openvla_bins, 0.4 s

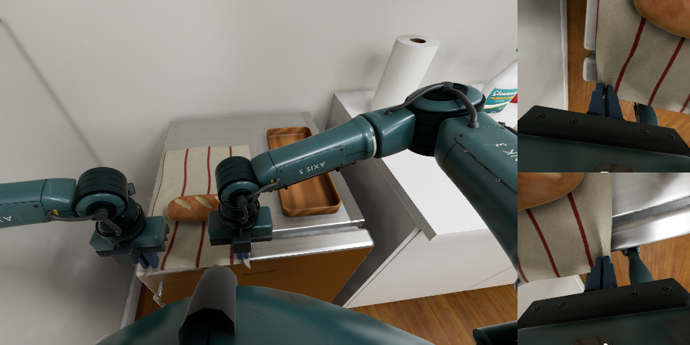R -33 168 490, -1 74 68, 100 -6 8, 2. L -223 182 477, 0 73 69, 100 -7 7, 7. Base. Head -9 46. Camera 1354, 0 -69 -72

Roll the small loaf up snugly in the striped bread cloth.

128 111 117 110 129 127 0 128 111 118 108 130 127 10 128 128 128 128 128
